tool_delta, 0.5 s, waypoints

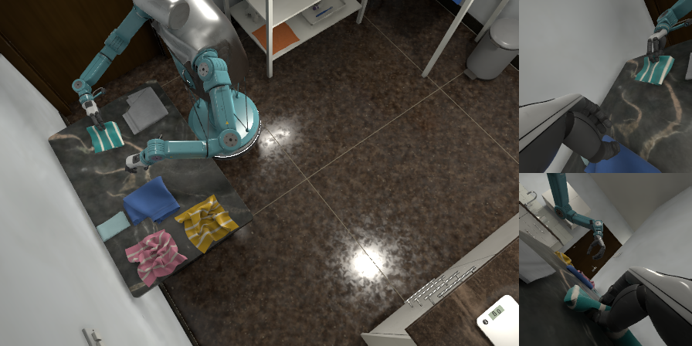R -797 1625 886, 31 69 -65, 30 -72 -63, 1, tips 15 32 124, 20 46 124, 5 49 125. L -549 1507 623, -8 100 -1, 99 8 10, 26, tips 15 -26 124, 21 -68 125, 4 -68 125. Base. Camera 2409, -3 93 37, 100 3 0

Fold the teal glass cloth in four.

R500495493500501499499t501503499i501508502m499508500 L500500500500500500499t500500500i500500500m500500499
